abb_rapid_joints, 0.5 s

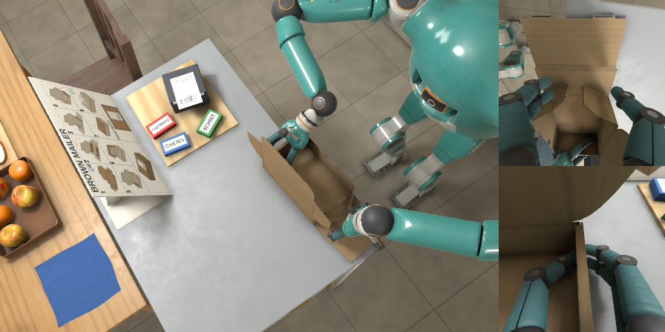R joints 103 64 -79 121 -152 75 -1, 620 -134 810, 80 3 -60, 6 -100 4, 5, tips 0 -13 144, 12 10 146, -12 10 146. L joints 135 69 -106 96 -62 62 49, 557 149 832, 2 -26 -97, 100 5 0, 88, tips 0 53 146, 12 -52 147, -12 -52 147. Torso joints 327. Base. Camera 850 293 2018, -13 -34 -93, -84 54 -8
T_ROB_R: MoveAbsJ [103.4,64.3,-79.3,121.2,-152.4,75.4,-0.6], vmax, fine, tool0;
T_ROB_R: g_MoveTo 5.5;
T_ROB_R: Set_thumb [0.0,-12.8,144.4];
T_ROB_R: Set_index [11.5,10.0,145.7];
T_ROB_R: Set_middle [-11.5,9.7,146.2];
T_ROB_L: MoveAbsJ [135.2,68.8,-105.8,96.4,-61.6,61.9,49.2], vmax, fine, tool0;
T_ROB_L: g_MoveTo 88.0;
T_ROB_L: Set_thumb [0.0,53.3,145.6];
T_ROB_L: Set_index [11.5,-51.8,146.6];
T_ROB_L: Set_middle [-11.5,-51.7,146.7];
Set_torso [326.9];
Set_base [0.0,0.0,0.0];

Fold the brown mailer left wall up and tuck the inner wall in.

T_ROB_R: MoveAbsJ [100.8,63.6,-81.0,121.7,-160.1,75.3,1.8], vmax, fine, tool0;
T_ROB_R: g_MoveTo 0.0;
T_ROB_R: Set_thumb [0.0,-9.2,142.8];
T_ROB_R: Set_index [11.5,8.1,144.7];
T_ROB_R: Set_middle [-11.5,5.2,144.7];
T_ROB_L: MoveAbsJ [134.8,63.6,-105.4,95.8,-62.7,59.8,54.8], vmax, fine, tool0;
T_ROB_L: g_MoveTo 96.2;
T_ROB_L: Set_thumb [0.0,58.4,145.6];
T_ROB_L: Set_index [11.5,-57.3,146.6];
T_ROB_L: Set_middle [-11.5,-57.8,146.6];
Set_base [0.0,0.1,0.0];
